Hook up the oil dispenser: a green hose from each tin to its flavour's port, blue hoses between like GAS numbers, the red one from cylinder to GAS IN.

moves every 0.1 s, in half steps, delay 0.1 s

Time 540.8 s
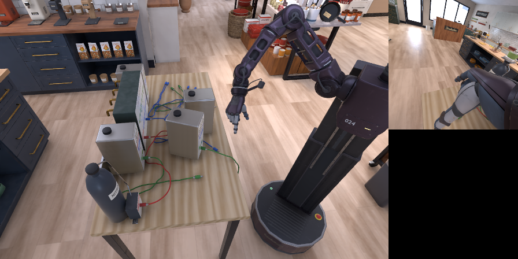C545 R547648400530593477439500421061t513490603i513589604m506537562r491534555l482533550e589570464

hold
hold
hold
hold
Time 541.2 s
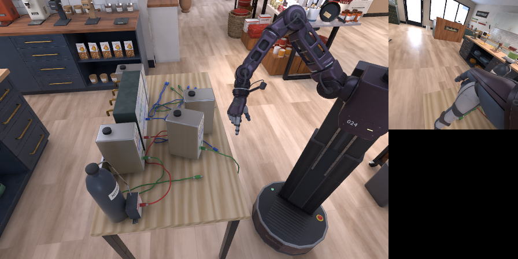C545 R547648400530592477439500421061t513490603i513589604m506537562r491534555l482533550e591570462

hold
hold
hold
hold
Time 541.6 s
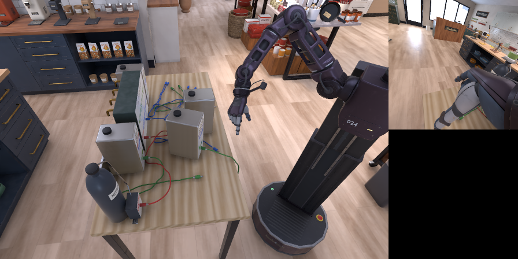C545 R548648399530593477439500421061t513490603i513589604m505537562r491534555l482533550e591570462

R501510506500502500500t500503501i500497501
R501522514500504498500t500511501i500488501
R499540527499506496500i500489501
R495556538499508496500t500513500i500487500
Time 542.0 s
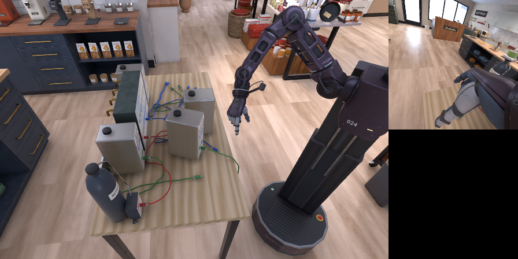C545 R547651401531592476437500422051t513496605i513582605m506537562r491534555l482533550e590571463

R493574550499510496500t500510500i500487500
R491584557499512494500t500513500i500487500
R491588561499514494500t500514500i500487500
R493590560499514494500t500511500i500495500
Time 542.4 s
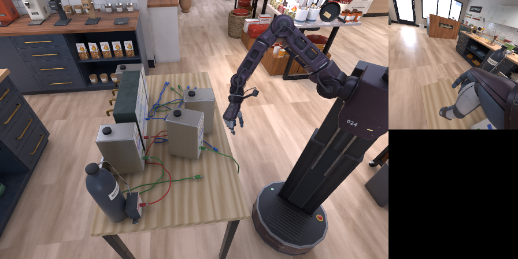C545 R546666412532591473432502427029t513510605i513566605m505537562r491534555l482533550e586581470

R493588560499512494500t500508500i500496500
R491590561499514494500t500498500i500498500
R489590559497514496500t500503499i500492499m500500499r500500499l500500499
R489592557498516498500t500501500i500499500m500500501r501500500l501500500
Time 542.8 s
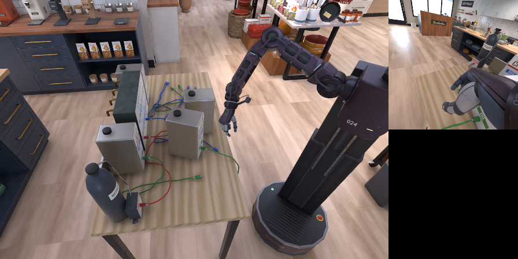C545 R544684424533589468425504434019t513517605i513561605m506537562r491534555l482533550e584595478

R486592554498516498500t500507499i500496499m500500499r500500499l500500499
R483592552496518501500t500501500i500500501m500500501r500500501l500500501
R479592551496520503500t500505499i500494499m500500499r500500499l500500499
R479592549496520503500t500501500i500500501m500500501r500500501l500500501
